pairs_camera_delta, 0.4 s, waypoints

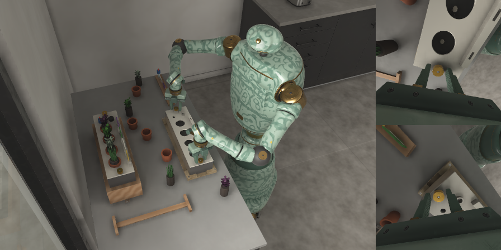R -67 -97 1940, 0 69 73, 98 15 -14, 38. L 62 168 1683, 1 70 72, 89 -34 31, 37. Base. Camera 1438, 0 -69 -72

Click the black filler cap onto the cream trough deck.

R: position x=+0 y=-5 z=-5 rotation rx=+0.0 ry=-0.2 rz=-0.2 | L: position x=+0 y=-4 z=-5 rotation rx=+0.0 ry=-0.9 rz=-1.0 grip=+1 | base forward=+0 left=+0 turn_left=+0.0
